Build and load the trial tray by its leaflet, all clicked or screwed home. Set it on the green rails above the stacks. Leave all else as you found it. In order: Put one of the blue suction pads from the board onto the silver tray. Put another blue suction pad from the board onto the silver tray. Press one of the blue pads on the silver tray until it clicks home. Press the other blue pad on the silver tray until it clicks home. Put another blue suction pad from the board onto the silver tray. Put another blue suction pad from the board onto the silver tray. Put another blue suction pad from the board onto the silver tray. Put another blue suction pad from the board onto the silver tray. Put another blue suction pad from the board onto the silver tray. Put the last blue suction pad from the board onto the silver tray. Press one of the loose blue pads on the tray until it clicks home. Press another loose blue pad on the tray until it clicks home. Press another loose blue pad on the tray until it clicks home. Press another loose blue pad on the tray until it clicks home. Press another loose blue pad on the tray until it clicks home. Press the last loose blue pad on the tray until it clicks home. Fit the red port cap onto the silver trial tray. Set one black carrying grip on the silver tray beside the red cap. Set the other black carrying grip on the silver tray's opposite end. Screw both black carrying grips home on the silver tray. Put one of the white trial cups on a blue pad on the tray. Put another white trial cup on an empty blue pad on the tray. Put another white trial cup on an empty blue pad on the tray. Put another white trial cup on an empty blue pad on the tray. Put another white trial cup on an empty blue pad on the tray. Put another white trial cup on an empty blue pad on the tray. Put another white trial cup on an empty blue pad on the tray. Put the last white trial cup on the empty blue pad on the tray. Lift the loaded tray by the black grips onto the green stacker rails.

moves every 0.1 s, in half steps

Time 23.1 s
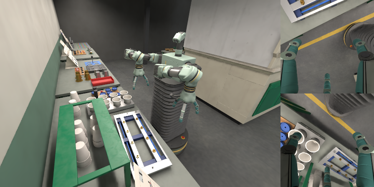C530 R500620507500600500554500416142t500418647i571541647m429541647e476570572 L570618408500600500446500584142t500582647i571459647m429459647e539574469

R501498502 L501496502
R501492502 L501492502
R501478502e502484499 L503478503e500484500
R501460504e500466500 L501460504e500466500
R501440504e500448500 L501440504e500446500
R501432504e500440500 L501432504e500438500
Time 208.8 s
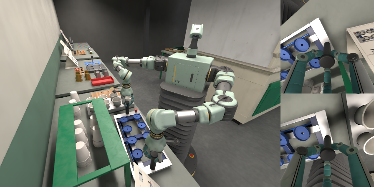C530 R478642461500600500546500589022t500482646i518510646m484509646e455578528 L522642351501600500533500405022t500519646i517489646m484491646e591576364

R503498500500584500500 L504498499500640500500
R503498500500584500500 L504498499500640500500t500487494
R503498500500584500500 L504498499500640500500
R504498502500584500500 L504498499500640500500
R504498502501584502500 L504498499501640502500
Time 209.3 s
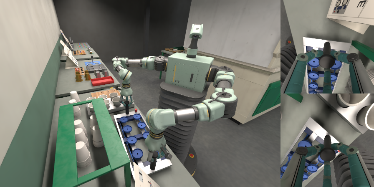C530 R478642461500600499587500549022t500482646i518510646m484509646e455580528 L521642351501600500441501419022t500518646i517489646m484491646e590572364

R504498502501584502500e498500494 L506498498501640502500
R503498500500586500500 L506498498500638503500
R503498500500586500500 L506498498498638501500i485514490
R503498500500586500500 L506498498498638501500
R504498499500584500500 L505498496500640500500
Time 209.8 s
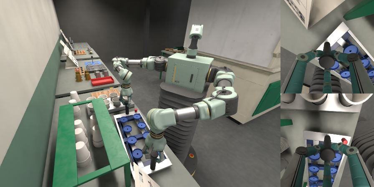C530 R478642462500600500600500492022t500482646i517509646m484509646e455580528 L522642351500600500400500502022t500519646i517489646m484491646e590570364

R504498499500584500500 L503498497500640500500
R504498499500584500500 L503498497500640500500
R504498499500584500500 L503498497498640501500
R504498499500584500500 L503498497498640501500
R504498499500584500500 L503498497498640501500
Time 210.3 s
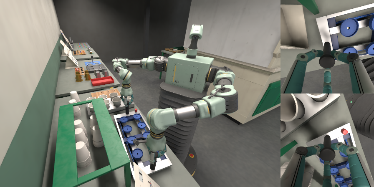C530 R478642462500600500579500439022t500481646i518509646m484509646e455582528 L522642351500600500445500584022t500519646i517490646m484492646e590567365

R504498499500584500500 L503498497500640500500i486514491m518506491
R504498499500584500500 L503498497500640500500
R504498499500584500500 L502498499500640500500
R504498499500570500500 L502498499498616501500
R504498499500546500500 L502498499498576501500
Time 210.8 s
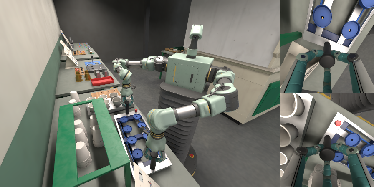C530 R478642462500600500533500406022t500481646i517509646m484509646e455584528 L522642351500600500536500593022t500519646i517491646m485491645e589566365

hold
Lm516507491
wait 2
Rt500511495i487493493m513493493 Lt500489495i488510493m512505494
Rt500504498i495498498m505497498 Lt500496498i496503498m504502498
Rt500499500i501500500m499500500 Lt500501500i501500500m499500500
Rt500498500i502501500m498501500 Lt500502500i502499500m498499500
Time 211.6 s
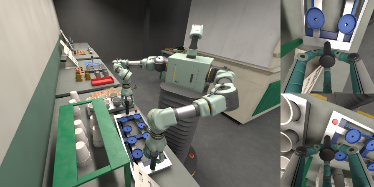C530 R478642462500600501524501403025t500480646i518510646m482509646e456584528 L522642351500600500550500587025t500521646i519491646m484491646e589565365

Rt500497500i503502500m498502500 Lt500503500i503498500m497498500
Rt500497500i503502500m497502500 Lt500503500
Ri502501500 Lm498498500
hold
R503496500500492500500t500499500i501501500m498501500 L503496503500494500500m498498500
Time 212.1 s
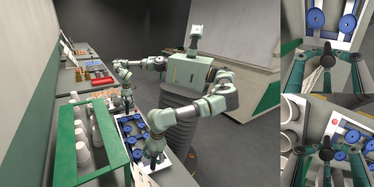C530 R478642461500600500524500403031t500476646i521511646m479511646e455584528 L522643350500600500550500587031t500525646i522489646m481489645e589565365

R503496500500456500500t500498500m499502500 L504496502500460500500t500501500i501499500m497498501
R503496500500412500500m499502500 L504496502500420500500e493516501
R503496500500378500500 L504498502501388502500i501498500m498499501
R501496502500362500500 L504498502501374502500
R503498500500358500500 L504498502501370502500
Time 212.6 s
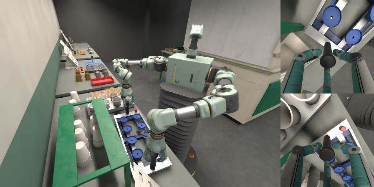C530 R478642461500600501578500438035t500474646i522512646m478513646e455583527 L522642351500600500492500600035t500526646i523487646m478487646e590567365

R503498500498358501500 L504496502500368500500
R504498502500358500500e497486497 L504496502500368500500
R503496503500356500500 L503498500500368500500
R501496502500356500500 L503498500500368500500
R503496500500356500500 L503498500500368500500
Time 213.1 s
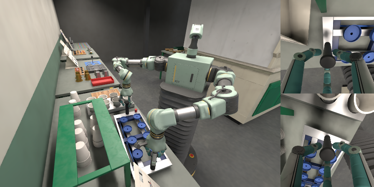C530 R478642462500600500595500531035t500474646i522512646m478513646e455580528 L522642351500600500417500555035t500526646i523487646m478487647e590568364

R503498500500356500500 L503498500500368500500
R503498500500356500500 L504498502500368500500
R503498500500356500500 L504498502500368500500
R503496500500356500500i500501500 L504496502500368500500
R504496502500356500500 L504496502500368500500
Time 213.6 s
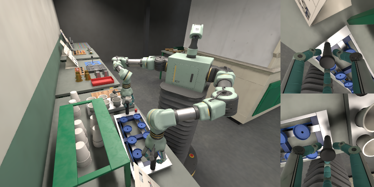C530 R478642461500600500526500597035t500474646i522513646m478513646e455578528 L522642351500600500405500468035t500526646i523487646m478487647e590570364

R503496500500356500500e496482498 L503498500500368500500
R504498502500356500500 L503498500500368500500
R503496500499356498500 L503498500500368500500
R503496500500358500500 L503496500500368500500
R503496500500358500500 L504496502500368500500e498522501
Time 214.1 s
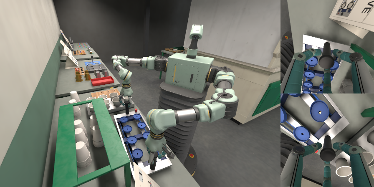C530 R478642461500600500433500574035t500474646i522513646m478513646e455576527 L522642350500600500468500405035t500526646i523487646m478487647e591573364

R503498500500356500500 L504498502500370500500
R503498500500356500500t500503500i498498500m503498500e498490491 L504498502500370500500t500496500i497502500m503502500
R503496500500356500500t500508500i494496500m506496500 L504498502500370500500t500490500i491505500m504503500
R503496500500364500500t500503499i496497499m505497498 L504496502500374500500t500496500
R503498500500400500500t500501500i499499500m502499500 L504500502500408500500t500495500i496502500m504503500
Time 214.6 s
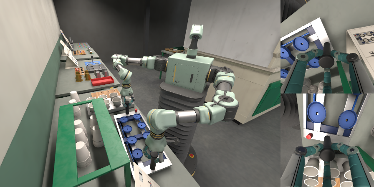C530 R478642461500600500400500495026t500480646i518510646m481510647e455574527 L522642351500600500546500411025t500519647i519490647m481489647e591576364

R503500500500450500500t500504500i497498500m500501500 L501500502500454500500t500501500i501499500m502501500
R503500500500522500500t500503501i502501501 L500500500500520500500t500493498i492502497m507504497
R503500500500582500500t500504500m500501500 L501500502500574500500t500489495i484506493m513508493
R501498502500622500500t500503499i495498498m506496498 L503498500500612500500i484507492
R501498502500638500500t500508496i487493494m513491494 L503498500500628500500t500488494i484509491m514508492
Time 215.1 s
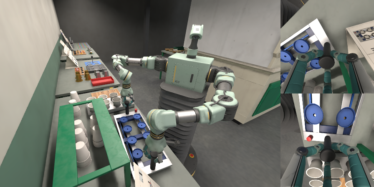C530 R478642462500600500401500516024t500481647i518510646m482511646e455574527 L522643351500600501529500404022t500518646i517490646m482491646e591576364

R500496500500642500500t500513493i481489490m520488489 L503498500500632500500t500490496i487509493m513506494
R503496500500644500500t500513493m518489490 L503498500500632500500
R503496500500644500500t500513493i482492490m517490490 L503496500498632501500m514505494
R503496500501644502500i482492491e497502497 L504498502500632500500
R503496500501644502500 L504498502500632500500
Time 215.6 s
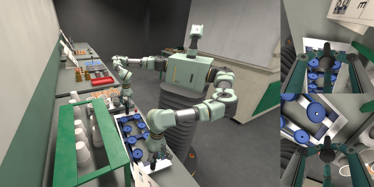C530 R478642462501600500459500591022t500482646i517509646m483510646e455577528 L522643351501600500442500419022t500518646i517490646m482491646e590572364

R503496500501644502500m516489491 L504498502500632500500
R503496500498644501500 L506496501500632500500t500490495i487510493m515506493
R504494502498644501500 L506496501500632500500t500488494i485511491m517507491
R504494502500644500500 L506498501500632500500t500486493i483512490m519507490
R504494499500644500500 L506496501500632500500m520508490
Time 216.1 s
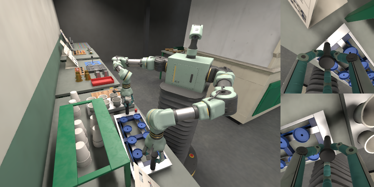C530 R478642462500600500545500589022t500482646i517509646m483509646e455578528 L521643351501600500401501487022t500518646i517490646m482491646e590570364

R504496499500644500500 L504496499500632500500i483512490
R504496499500644500500 L506496498500630500500m519507490
R504494499500644500500 L506496498500630500500
R504494499500644500500 L506496498500632500500
R504494499501644502500 L506496498500632500500
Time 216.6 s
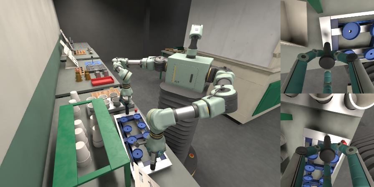C530 R478642462500600500599500511022t500482646i517508646m483509646e455581528 L522643351500600500428500570022t500518646i517491646m482491646e590568365

R504494499501644502500i482493491e499508496 L506496498500632500500
R504494499500644500500 L505496496500632500500e493506503
R504494499500644500500 L505496496500632500500
R504494499500644500500 L505496496500632503500
R504494499500636500500 L505496496498626501500
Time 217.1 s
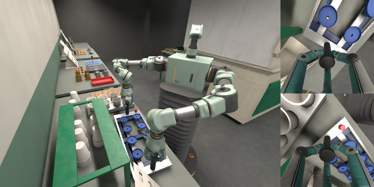C530 R478642462500600500555500417022t500481646i517508646m483509646e455583528 L522643351500600500521500598022t500518646i517491646m483491646e590567365

R503494497500600500500 L503496497498592501500
hold
hold
hold
hold
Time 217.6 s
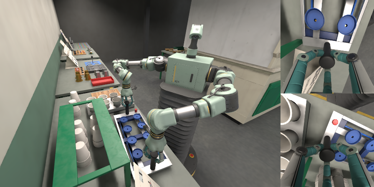C530 R478642462501600500524500403022t500481646i517508646m483509646e456584528 L522643351500600500550500587022t500518646i517491646m483491646e590567365

L503496497500500500500
hold
Rt500514493i482494491m515490491 Li483512490m519506491
hold
Rt500507497i491497496m508495496 Lt500492497i491506496m510503496
Rt500499500i500499500m501500500 Lt500499500i499500500m500501500
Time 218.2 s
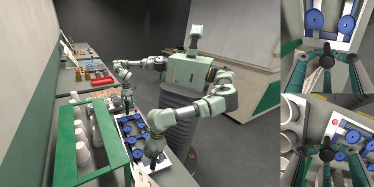C530 R478642462501600500524500403022t500481646i517509646m482508646e456584528 L522643351500600500550499586022t500518646i518492646m483491646e589567365

Rt500499500i502501500m499501500 Lt500502500i501499500m498500500
Rt500498500i502501500m498502500 Lt500503500i502498500m497499500
R503496500t500497500i503502500m497502500 Lt500503499i502498499m497498499
Rt500498499 Lt500504499i503497499m496497500
Rm498501500 Lt500504500i502497500
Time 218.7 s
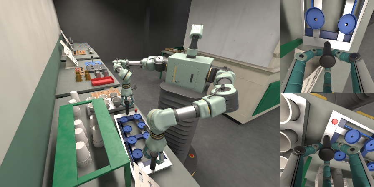C530 R478642461500600500525500403030t500476646i520510646m479510646e456584528 L522643350500600500550500587030t500523646i521490646m479489646e589567365

Ri501501500m499501500
R503498503500478500500t500499500i501502500m499501500 L503496503500478500500m499499501
R504498502500436500500i501502500m499502500 L503496503500440500500
R503498500500394500500t500498501 L503496500500402500500
R503496500498368501500 L503498500498380501500
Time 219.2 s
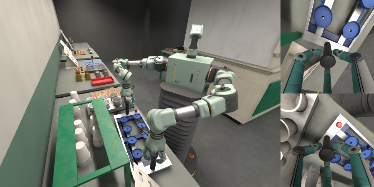C530 R478642461501600500557500418034t500475646i522512646m478512646e456584528 L522643351500600500519500598036t500526647i522487646m477487647e589567365

R503496500498358501500i501501500e498484494 L504498499498370501500
R504496502498356501500 L504498502498368501500
R503496500500356500500 L504496502500368500500
R503498500500358500500 L504496502500368500500
R501498502500358500500 L503498500500368500500
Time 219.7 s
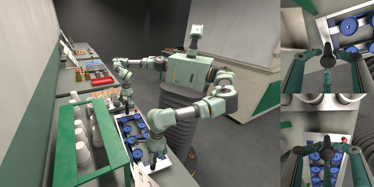C530 R478642461500600500600500502036t500474647i523513646m478513646e455581528 L522642351500600500434501576036t500526647i522487646m477487647e590568365

R503498500498356501500 L504498502500368500500
R501496502498356501500 L504498502500368500500
R504496502500356500500 L504496502498368501500
R503496500500356500500 L504498502498368501500
R503498500500356500500e498488491 L503498500498368501500
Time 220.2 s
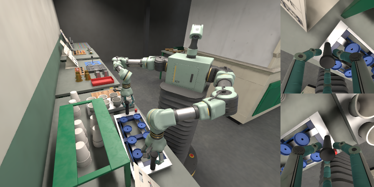C530 R478642461500600500553500585036t500474647i523513646m478513646e455579528 L522643351500600500400500494036t500526647i522487646m477487647e590570364

R503498500498356501500 L503498500500368500500
R503498500498356501500 L503498500500368500500
R504496502500356500500 L504498502500370500500
R503496500500356500500 L504496502500370500500
R503496500500356500500 L504496502500368500500
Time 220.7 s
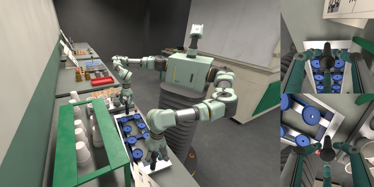C530 R478642461500600500458500591036t500474647i523513646m478513646e455577528 L522643351501600500443501418036t500526647i522487646m477487647e590572364

R503498500500358500500 L503496500498368501500e501524502
R503498500500358500500e498486494 L504498502500368500500e500522500
R503498500500356500500 L504498502500368500500
R503496500500356500500t500505500i493496500m507496500 L504498502500368500500t500495500i496502500m505502500
R503496500500356500500i491495500m508495500 L503496500500368500500
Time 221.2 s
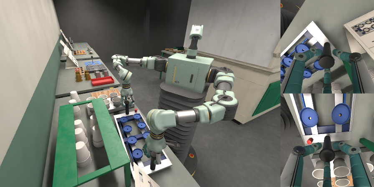C530 R478642461500600500401500514031t500476647i520512646m480511646e455575527 L522643351501600500530500405032t500524647i521488647m479488647e591575364

R504496502500380500500t500505500i494497500m504498500 L503498500500390500500t500495500i496502500m505502500
R503498500500422500500t500505500i496498500m499501500 L503500500500430500500t500495500i496502500m505503500
R503500500500486500500t500505500i501500500 L503500500500488500500t500495500i499500500m505503500
R503498500500554500500t500503498i495495497m507497497 L503498500498550501500t500497498i495503497m505503497
R501498502500604500500t500507496i487491493m516492493 L503498500498596501500t500493496i488506494m511507494
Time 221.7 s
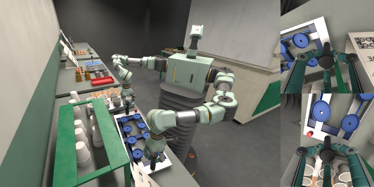C530 R478642461500600500401500488024t500480647i517510647m481511646e455574527 L522643351500600500552500414024t500519646i519489647m483491647e591576364

R501498502500632500500t500513493i480488489m521488489 L503498503500620500500t500490494i483510491m515509490
R503498500500642500500t500514493i479490488m520487489 L504498502500630500500t500491496i487509494m514506493
R504496499500644500500t500509496i484495493m512490494e499504498 L504496502500632500500
R506496501500644500500t500510495i483496492m513490493 L504496499500632500500m514504493
R506496501501644502500t500511495i481494491m515488492 L504496499500632500500m514504494
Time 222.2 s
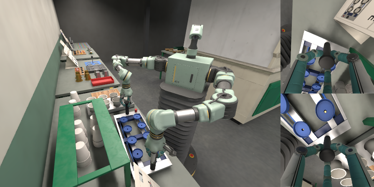C530 R478642461501600500434501575022t500481646i516509646m483511646e455576527 L522643351501600500466500406022t500518646i517489646m483492646e590573364

R504496502501644502500t500513494i480493489m517487490 L504496499500632500500t500491496i488509493m515504493
R506496501501644502500i479492489m518486489 L506496501500632500500t500492497i488509494
R506496501498644501500 L506496501500632500500t500491496i487510493m516505492e493496503
R506496501498644501500i479493489 L506496501500632500500t500489495i485511492m518506491
R504496499500644500500 L504496499501632502500t500487494i483512490m520507489
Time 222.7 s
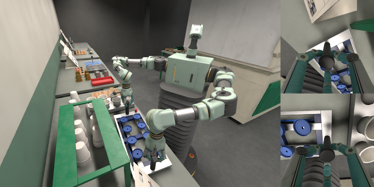C530 R478642462500600500527500596022t500481646i516509646m483510646e455578528 L521643351501600500405501469022t500518646i517490646m483491646e590571364

R504496499500644500500 L506496498501632502500
R504496499500644500500 L506496498501632502500
R504496499500644500500 L506496498498632501500i484512490
R504496499500642500500i478494489m517486490e501510494 L506496498498630501500
R504496499500642500500 L505496496498632501500
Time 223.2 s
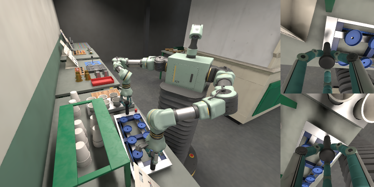C530 R478642462500600500595500530022t500481646i516509646m483509646e455580528 L522643351500600500417500556022t500518646i517490646m483492646e590569364

R503496497501644502500 L505496496500632500500m520506490
R503496497501644502500 L503496497500632500500
R503496497501644502500 L503496497500632500500
R503496497498644501500e500508497 L503496497500632500500
R503496497498644501500 L503496497498632501500
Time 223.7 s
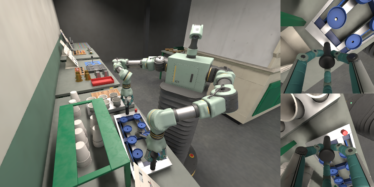C530 R478642462500600500577500437022t500481646i515510646m482508646e455583528 L522643351500600500494500600022t500518646i517491646m483492646e590567365

R502496496498644501500 L503496497498632501500
R500496497500620500500 L503496497498610501500m520505490
R500496497500578500500 L503496497500572500500
hold
hold
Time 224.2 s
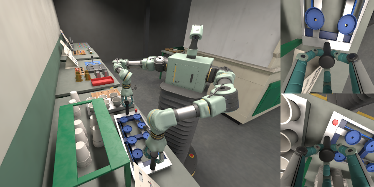C530 R479642462500600500525500403022t500481646i515510646m482508646e455584528 L522643351500600500550500587022t500518646i519492646m485491646e589566365

hold
Rt500514493m519489489
Rt500511495i485495492m515491492 Lt500490495i486507493m514504493
Rt500504499i495498498m505497498 Lt500497499i495503498m505502498
Rt500499500i501500500m499500500 Lt500501500i501500500m499500500
Rt500498500i502501500m498501500 Lt500502500i502499500m498499500
Rt500497500i502502500m497501500 L500496500t500503500i502498500m497498500
Rt500496500i503502500m496502500 Lt500503500i503498500m497497500
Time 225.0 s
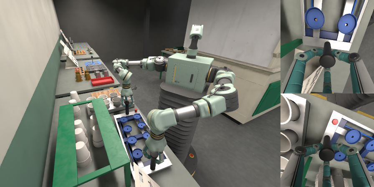C530 R478642461500600500524500403028t500477647i518511647m479509647e455584528 L522643350500600500550500587028t500523647i521490646m482490646e589566365

R503496500i502502500 Lt500502499i502498500
Ri503502500m498502500 Li501499500
Ri503501500m500502500
Lm499500500
R504498502500494500500 L504498502500492500500t500501501i500499500m498499500
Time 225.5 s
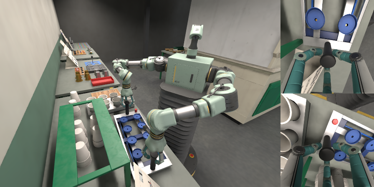C530 R478642461500600500524500403035t500475647i522513647m477512647e455584528 L522643351500600500550500587032t500524646i523489646m480488646e589566365

R503498500500456500500i501500500m500501500 L504498502500460500500i500498500
R503498500500414500500 L504498502500420500500t500502501m498499500
R503496500500378500500 L504498502500388500500
R504496502500362500500 L504496502500374500500
R504496502500358500500 L504496502498370501500
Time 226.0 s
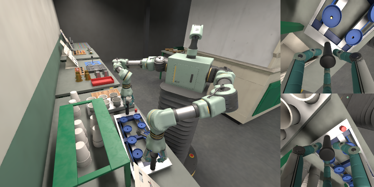C530 R478642461500600500578500438035t500475647i522513647m477513647e455583528 L522643351500600500492500600036t500526647i523487646m478487646e589567365

R504498502500356500500 L503496500498368501500
R503498500500356500500 L504498502498368501500
R501498502500356500500e497484497 L503498500500368500500e494520502
R501496502500356500500 L503498500500368500500
R501496502498358501500 L503498500500368500500
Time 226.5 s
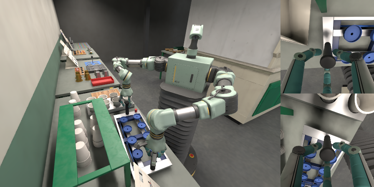C530 R478642461500600500595500531035t500475647i522513647m477513647e455580528 L522643351500600500416500555036t500526647i523487646m478487646e590569365

R503496500498358501500 L504498502500368500500
R503498500500356500500 L504496502500368500500
R503498500500356500500 L504496502500368500500
R503496500500356500500 L504496502500368500500
R503496500500356500500 L503498500498368501500
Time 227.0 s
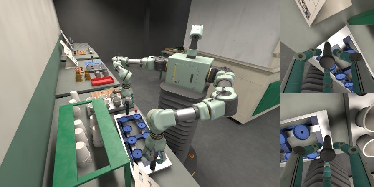C530 R478642461500600500535500594035t500475647i522513647m477513647e455578528 L522643351501600500403501476036t500526647i523487646m478487646e590571364

R503496500500356500500 L503498500498368501500
R503498500500356500500e496484495 L504498502500370500500
R503498500500356500500 L504498502500370500500
R503498500500356500500 L504498502500368500500
R503496500500356500500 L503496500500368500500
